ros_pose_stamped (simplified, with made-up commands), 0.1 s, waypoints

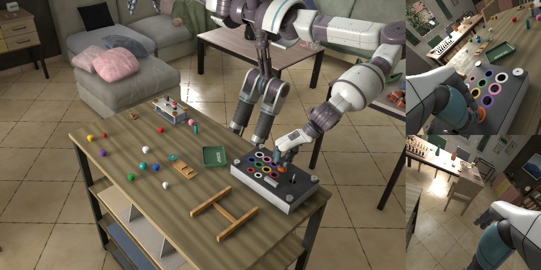R 418 -461 1311, -1 1 -100, 90 -44 -1, 119, tips 21 -14 152, 30 130 154, 6 130 155. L 503 608 982, 1 -1 -100, -88 48 -1, 0, tips 21 -47 152, 25 -68 154, 9 -53 89. Base. Camera 1390 1165 1862, -52 -61 -60, -76 65 0
right_pose: {position: {x: 0.4177, y: -0.4609, z: 1.3106}, orientation: {x: -0.848, y: -0.530, z: 0.001, w: 0.004}}
right_gripper: {position: 0.1190}
right_thumb: {thumb_x: 0.0213, thumb_y: -0.0136, thumb_z: 0.1519}
right_index: {index_x: 0.0299, index_y: 0.1296, index_z: 0.1536}
right_middle: {middle_x: 0.0057, middle_y: 0.1303, middle_z: 0.1545}
left_pose: {position: {x: 0.5032, y: 0.6076, z: 0.9822}, orientation: {x: -0.511, y: 0.859, z: -0.006, w: 0.003}}
left_gripper: {position: 0.0000}
left_thumb: {thumb_x: 0.0213, thumb_y: -0.0467, thumb_z: 0.1524}
left_index: {index_x: 0.0247, index_y: -0.0676, index_z: 0.1541}
left_middle: {middle_x: 0.0089, middle_y: -0.0532, middle_z: 0.0893}
base: {forward: 0.0000, left: 0.0000, turn_left: 0.000}

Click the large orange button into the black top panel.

right_pose: {position: {x: 0.4193, y: -0.4590, z: 1.3124}, orientation: {x: -0.844, y: -0.536, z: 0.001, w: 0.002}}
right_index: {index_x: 0.0300, index_y: 0.1295, index_z: 0.1536}
left_pose: {position: {x: 0.5021, y: 0.6087, z: 0.9818}, orientation: {x: -0.510, y: 0.860, z: 0.003, w: 0.000}}
left_thumb: {thumb_x: 0.0222, thumb_y: -0.0562, thumb_z: 0.1494}
left_index: {index_x: 0.0258, index_y: -0.0593, index_z: 0.1513}
left_middle: {middle_x: 0.0088, middle_y: -0.0536, middle_z: 0.0864}
base: {forward: 0.0003, left: -0.0001, turn_left: 0.000}
